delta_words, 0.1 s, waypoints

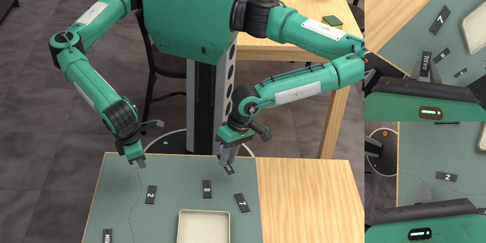R -122 1001 1049, 22 96 15, 25 10 -96, 0. L 129 1003 1063, -21 97 -11, -75 -24 -61, 24. Camera 1071, 0 63 78, 100 0 0

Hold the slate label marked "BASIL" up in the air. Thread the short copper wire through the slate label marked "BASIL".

R right 19 up 5 near 6 tipaway 5 cw 16 tipright 3 L left 15 up 9 near 11 tipaway 7 ccw 14 tipleft 7 close 24
